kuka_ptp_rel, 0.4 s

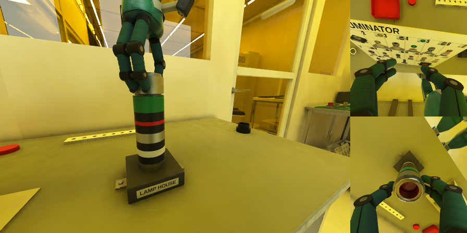R joints 120 57 -79 107 111 -90 -64, 426 -86 207, 0 0 -100, -76 65 0, 52, tips 0 -35 145, 12 33 146, -12 34 146. L joints 125 106 -72 125 -65 98 -41, 359 330 305, 24 0 -97, 0 -100 0, 51, tips 0 35 145, 12 -33 146, -12 -34 146. Torso joints 450. Base. Camera 191 -38 195, 89 -39 -22, -40 -91 0

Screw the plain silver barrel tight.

R: PTP_REL {A1 4.59, A2 0.44, A3 -5.73, A4 -0.14, A5 2.62, A6 3.17, A7 46.08}
R: GRIP(36.9)
L: PTP_REL {A1 0.25, A2 0.01, A3 0.19, A4 -0.06, A5 0.12, A6 0.23, A7 0.06}
L: GRIP(52.3)
SET_torso({t1 -1.0})
